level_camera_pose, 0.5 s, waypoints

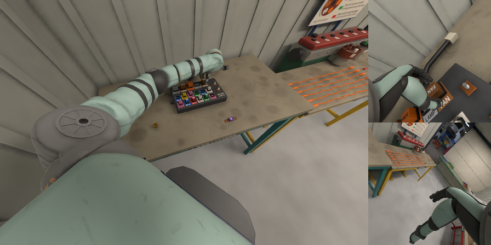R 579 197 -68, 0 100 0, 87 0 50, 81, tips 13 -10 103, 18 89 104, 3 90 105. L 106 489 625, 0 100 0, 28 0 -96, 44, tips 12 -10 104, 18 -67 105, 4 -67 105. Base. Camera 555, -3 84 54, 100 3 0
R645549233500600500587500550081t500500500i500500500m500500500 L526622406500600500528500404044t500500500i500500500m500500500 B500500500

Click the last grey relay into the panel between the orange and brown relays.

L514613406500600500511500401045
